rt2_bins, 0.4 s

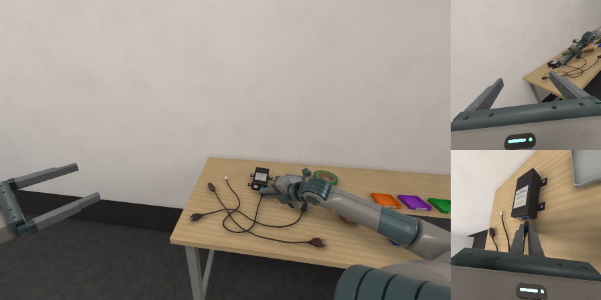R 514 -553 28, 81 -2 -59, -54 -42 -73, 12. L 666 25 256, 28 -96 -7, -93 -25 -26, 128. Camera 127 -56 552, 71 -53 -46, -60 -80 0

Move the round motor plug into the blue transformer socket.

0 129 127 129 128 128 128 255 128 128 128 128 128 128 0
